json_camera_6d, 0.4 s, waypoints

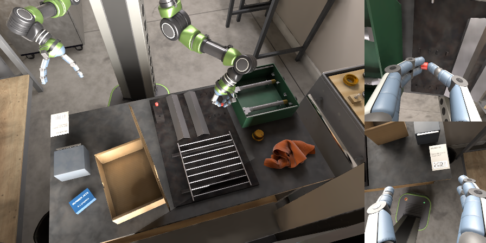R -498 -186 991, 10 86 50, -98 18 -11, 126, tips 0 -75 146, 12 74 147, -12 74 147. L 183 -83 1095, 4 53 85, -96 26 -12, 7, tips 0 12 145, 12 -10 146, -12 -13 147. Base. Camera 982, 0 -51 -86
{"right": {"position": [-0.498, -0.186, 0.991], "rotation": [0.182, 0.480, -0.858, -0.978, 0.178, -0.108], "gripper": 0.126, "thumb": [0.000, -0.075, 0.146], "index": [0.012, 0.074, 0.147], "middle": [-0.012, 0.074, 0.147]}, "left": {"position": [0.183, -0.083, 1.095], "rotation": [0.279, 0.808, -0.519, -0.960, 0.255, -0.119], "gripper": 0.007, "thumb": [0.000, 0.012, 0.145], "index": [0.012, -0.010, 0.146], "middle": [-0.012, -0.013, 0.147]}, "base": [0.000, 0.000, 0.000]}

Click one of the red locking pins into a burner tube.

{"right": {"position": [-0.498, -0.186, 0.991], "rotation": [0.182, 0.480, -0.858, -0.978, 0.177, -0.108], "gripper": 0.126, "thumb": [0.000, -0.075, 0.146], "index": [0.012, 0.074, 0.147], "middle": [-0.012, 0.074, 0.147]}, "left": {"position": [0.169, -0.062, 1.140], "rotation": [0.256, 0.831, -0.495, -0.967, 0.219, -0.132], "gripper": 0.000, "thumb": [0.000, 0.010, 0.144], "index": [0.012, -0.010, 0.146], "middle": [-0.012, -0.006, 0.144]}, "base": [0.000, 0.000, 0.000]}
